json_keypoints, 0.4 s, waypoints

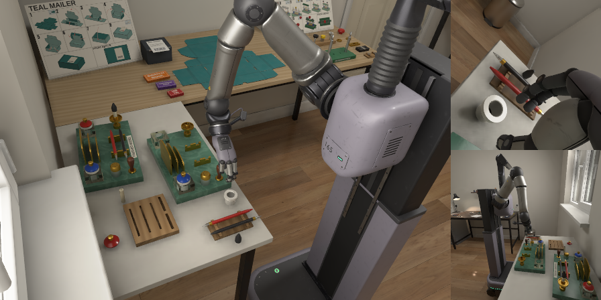R 311 -193 99, 0 -1 -100, 13 99 -1, 38, tips 12 14 104, 20 65 105, 5 65 105, -8 34 55. Base. Camera 686 493 854, -35 -67 -65, -90 42 6
{"arm": {"points": [310.8, -192.6, 218.7, 307.4, -222.4, 98.9, 315.2, -164.5, 98.5], "thumb": [12.2, 14.2, 104.4], "index": [19.8, 65.3, 105.2], "middle": [5.5, 65.2, 105.0], "ring": [-8.3, 33.9, 55.4]}, "base": [0.0, 0.0, 0.000]}

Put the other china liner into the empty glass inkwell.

{"arm": {"points": [312.2, -157.8, 191.5, 316.4, -193.6, 71.4, 307.4, -122.0, 71.5], "thumb": [12.2, 6.9, 104.3], "index": [19.8, 72.0, 105.1], "middle": [5.4, 72.4, 104.9], "ring": [-8.3, 34.0, 55.2]}, "base": [-0.1, -0.1, 0.000]}
